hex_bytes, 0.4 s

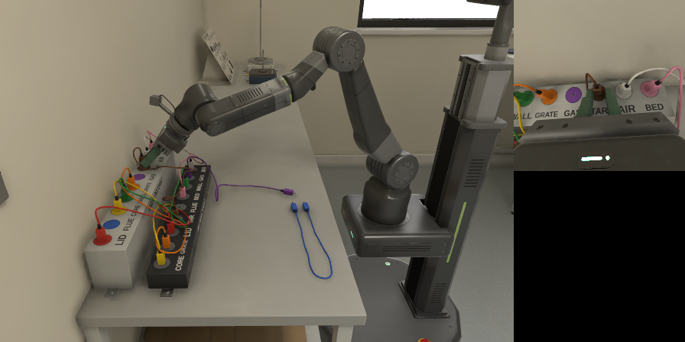R -295 444 913, -70 71 -1, -1 0 100, 22. Base. Camera 567, 0 46 89, 100 0 0

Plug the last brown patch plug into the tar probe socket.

8137FB7EB800800800CD3800800800
